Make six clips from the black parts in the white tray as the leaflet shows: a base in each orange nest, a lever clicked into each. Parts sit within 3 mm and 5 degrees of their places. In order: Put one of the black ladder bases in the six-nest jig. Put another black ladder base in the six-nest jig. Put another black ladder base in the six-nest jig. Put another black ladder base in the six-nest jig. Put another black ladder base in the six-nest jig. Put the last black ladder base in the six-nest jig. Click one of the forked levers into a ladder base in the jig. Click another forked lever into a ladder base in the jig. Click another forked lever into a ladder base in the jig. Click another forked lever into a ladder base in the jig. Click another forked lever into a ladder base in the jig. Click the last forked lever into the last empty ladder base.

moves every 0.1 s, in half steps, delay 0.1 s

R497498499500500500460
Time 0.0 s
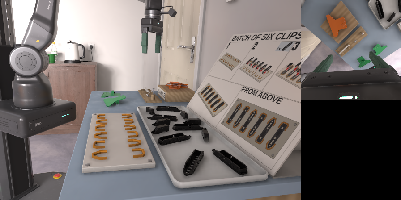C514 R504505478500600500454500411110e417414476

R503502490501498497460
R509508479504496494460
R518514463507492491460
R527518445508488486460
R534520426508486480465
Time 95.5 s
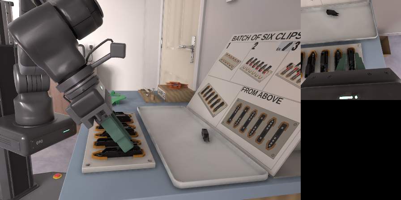C514 R492545345557582510518500402023e423450413

R512474510499516498500
R526478518499532498500
R541486523500550500500
R551490528500564500500
R552492530497566499500
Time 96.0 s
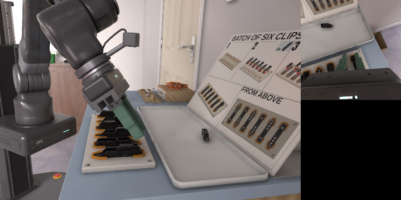C514 R499540349558581493487500401023e423446421

R546492526497558499500
R543494525499554498500
R542498523499552498500
R542498523497550499500
R540498522499550498500
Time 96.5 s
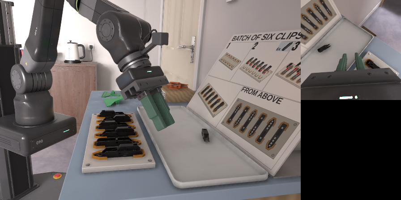C514 R512539355546581463438500422023e430443434

R542498523499554498500
R545498524497558499500
R548500525497560497500
R553502527497566497500
R553504529497568499500
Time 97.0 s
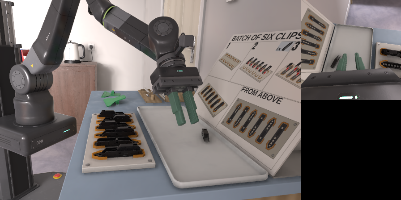C514 R525539362521580444406500465023e443449440

R548506525497560499500
R537506520499548498500
R523508515500532500500
R512508508500518500500
R503504503500508500500
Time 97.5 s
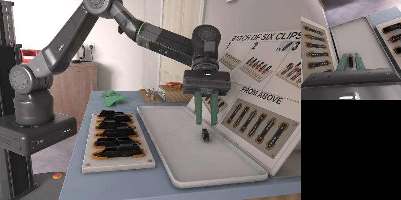C514 R536541368494579439400499510023e461464442

hold
hold
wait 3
R499498496
hold
hold
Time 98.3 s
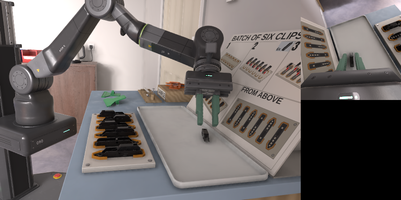C514 R536542367492579439401499512023e463466442

hold
R498506501
R498514501499500498500
R497518499
R496518500
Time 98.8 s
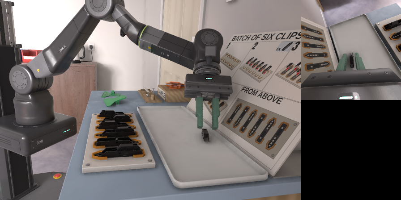C514 R536544367493579439401500512023e463466442

R498514501
R500506500
R498502501
hold
hold
